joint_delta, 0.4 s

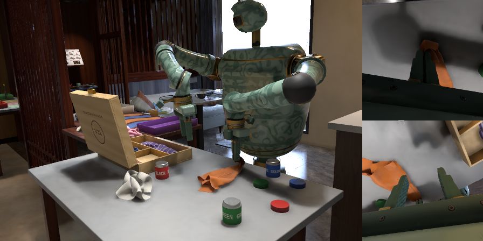R joints 120 8 -120 89 -85 80 -113, 472 -19 147, -9 0 -100, -36 -93 3, 53. L joints 94 29 -110 130 -135 91 62, 323 91 47, 0 0 -100, 26 96 0, 2. Torso joints 289. Base. Camera 1170 835 437, -61 -77 -21, -78 63 -5

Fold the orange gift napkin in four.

R440387505310533557503506 L500501500500500500500502 B500500500
